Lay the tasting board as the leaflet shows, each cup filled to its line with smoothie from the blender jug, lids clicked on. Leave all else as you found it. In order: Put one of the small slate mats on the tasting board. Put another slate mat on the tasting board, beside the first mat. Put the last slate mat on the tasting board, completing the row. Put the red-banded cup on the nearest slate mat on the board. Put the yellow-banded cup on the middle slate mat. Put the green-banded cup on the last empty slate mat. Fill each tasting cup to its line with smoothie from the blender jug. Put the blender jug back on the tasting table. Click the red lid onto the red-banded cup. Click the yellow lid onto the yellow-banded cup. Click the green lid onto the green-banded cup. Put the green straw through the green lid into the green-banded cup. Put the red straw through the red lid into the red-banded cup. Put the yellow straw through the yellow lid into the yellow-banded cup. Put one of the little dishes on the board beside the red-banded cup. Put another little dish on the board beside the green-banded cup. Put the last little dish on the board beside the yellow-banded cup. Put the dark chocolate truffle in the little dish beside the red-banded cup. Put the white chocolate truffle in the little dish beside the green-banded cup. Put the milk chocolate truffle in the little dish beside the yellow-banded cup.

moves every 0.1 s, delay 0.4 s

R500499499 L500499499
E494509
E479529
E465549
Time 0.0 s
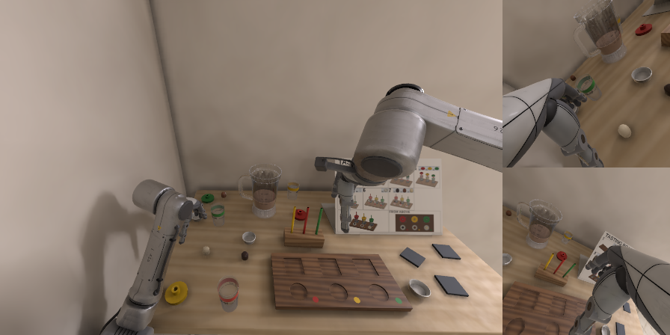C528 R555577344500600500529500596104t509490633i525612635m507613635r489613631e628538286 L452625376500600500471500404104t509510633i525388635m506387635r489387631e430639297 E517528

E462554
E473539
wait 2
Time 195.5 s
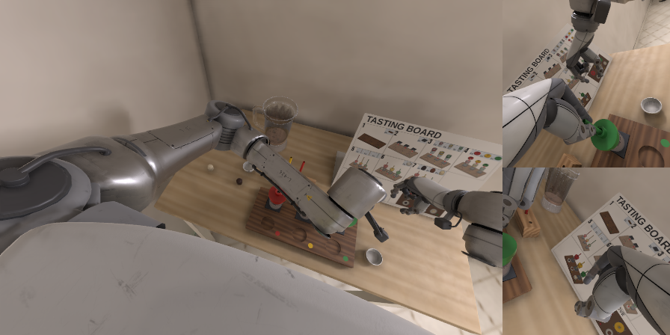C558 R618646310500600500483500599021t514525634i517576636m507547580r489543571e656553216 L577636301500600500414500449000t517461635i518441636m507452569r489455562e481592339 E521558

hold
Lt500501500
Lt500501500i500499500
Lt500503500i500497500
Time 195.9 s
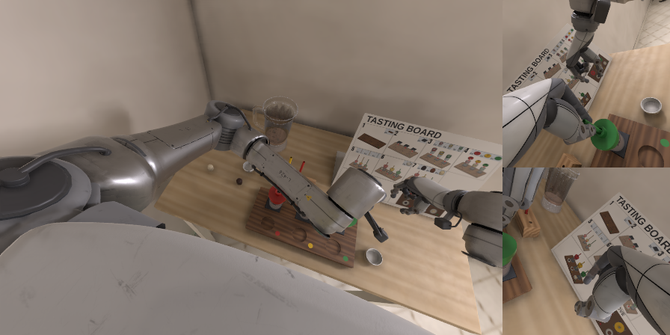C558 R618646310500600500483500599021t514525634i517576636m507547580r489543571e656553216 L577636301500600499414500449000t517461635i518441636m507452569r489455562e481592339 E521558

Lt499506500i499492500m500500502r500501503
Lt499508499i499490499r500501506
Li499493499m500502505r500501506
Lt500502500m500501504r500501505
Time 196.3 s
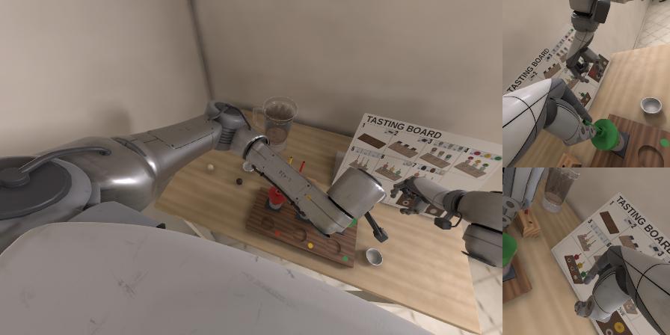C558 R618646310500600500483500599021t514525634i517576636m507547580r489543571e656553216 L577636301500600499414500449001t516463635i518440636m507452569r489455562e481592339 E521558

Lt500499500
L499497499m500500502r500500502
L499489499m500500502
L499480499m500500502
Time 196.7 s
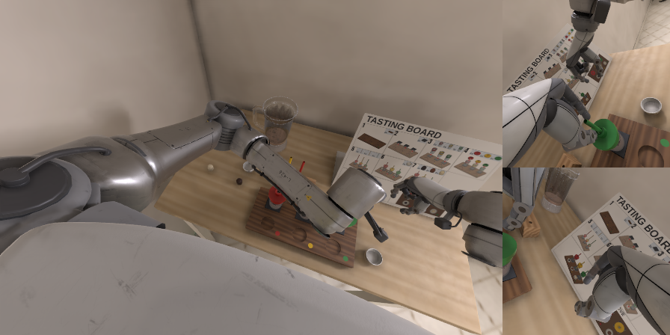C558 R618646310500600500483500599021t514525634i517576636m507547580r489543571e656553216 L577636301500600499414500449013t515470634i517431635m507452572r489456568e481592339 E521558

L498472500m500500502e507482507
L498467500m500500502
L499470500m500500502
L499477499m500500502
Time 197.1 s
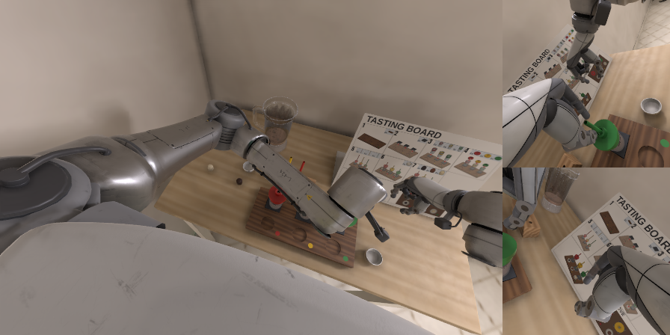C558 R618646310500600500483500599021t514525634i517576636m507547580r489543571e656553216 L577634301500600499414500449012t515469634i517429635m507453576r489456571e482591339 E521558

L499487499
L498495499
hold
hold
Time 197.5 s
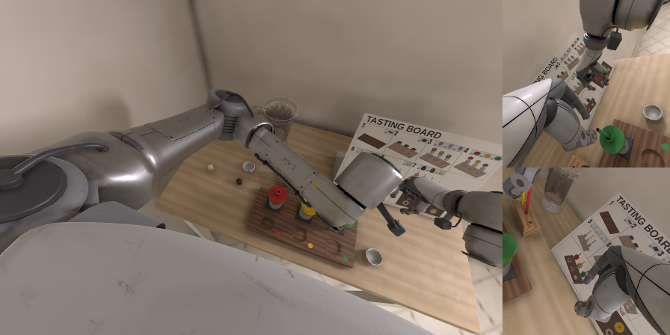C558 R618647310500600500483500599021t514525634i517576636m507547580r489543571e656553216 L577622301501600499414500449012t515469634i517429635m507453578r489456571e484585342 E521558

hold
hold
L499499499 B500496500
B500486500
